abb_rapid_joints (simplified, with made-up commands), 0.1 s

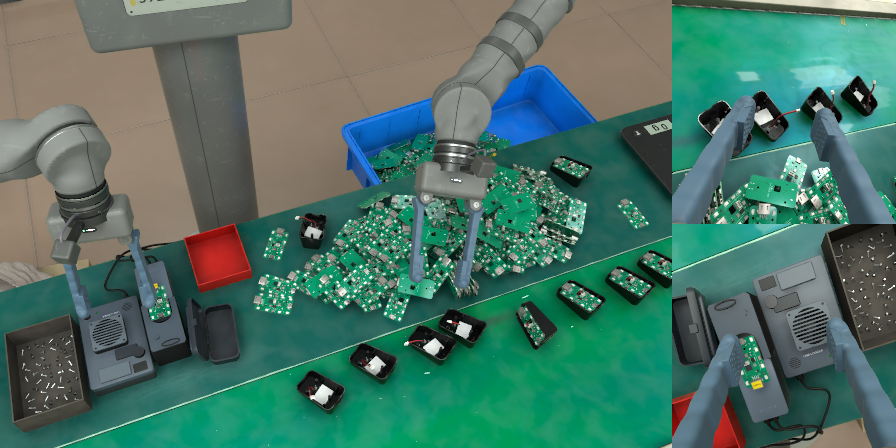R joints 63 49 -80 132 86 -112 -60, 441 -176 115, 34 -2 -94, -5 -100 0, 76. L joints 58 80 -93 129 11 -36 -83, 511 289 126, 77 -31 -55, -27 -95 15, 52. Camera 940 1 940, -55 16 -82, 24 97 3
T_ROB_R: MoveAbsJ [62.5,48.8,-80.1,132.4,85.8,-111.6,-60.3], v10, fine, tool0;
T_ROB_R: g_MoveTo 76.0;
T_ROB_L: MoveAbsJ [58.1,79.7,-92.8,128.6,10.7,-36.0,-83.3], v10, fine, tool0;
T_ROB_L: g_MoveTo 52.3;

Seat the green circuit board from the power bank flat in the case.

T_ROB_R: MoveAbsJ [62.6,48.8,-80.1,132.3,85.9,-111.7,-60.3], v10, fine, tool0;
T_ROB_L: MoveAbsJ [56.5,80.6,-91.3,128.2,14.0,-45.7,-74.9], v300, fine, tool0;
